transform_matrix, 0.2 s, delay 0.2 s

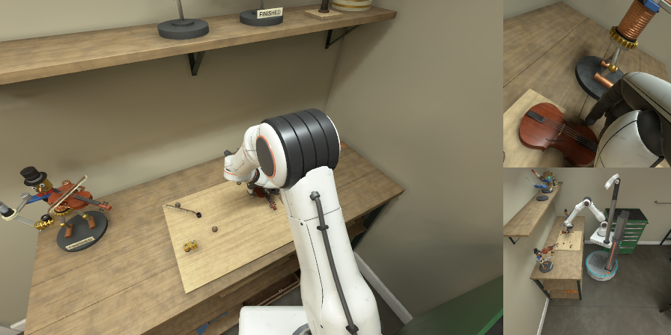R 653 108 34, 13 6 -99, 47 -88 1, 49, tips 21 18 177, 21 114 178, 9 62 106, -14 57 94, -30 55 85. Base. Head 0 45. Camera 23 157 803, 71 0 -71, 0 -100 0
matrix: 0.872 0.472 0.128 0.653 0.468 -0.882 0.060 0.108 0.141 0.008 -0.990 0.034; gripper: 0.049; thumb: 0.021 0.018 0.177; index: 0.021 0.114 0.178; middle: 0.009 0.062 0.106; ring: -0.014 0.057 0.094; little: -0.030 0.055 0.085
base: 0.000 0.000 0.000
head: -0.001 0.787

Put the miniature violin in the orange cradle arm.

matrix: 0.872 0.471 0.129 0.653 0.468 -0.882 0.059 0.108 0.141 0.009 -0.990 0.034; gripper: 0.039; thumb: 0.021 0.025 0.177; index: 0.021 0.109 0.178; middle: 0.009 0.062 0.105; little: -0.030 0.055 0.084
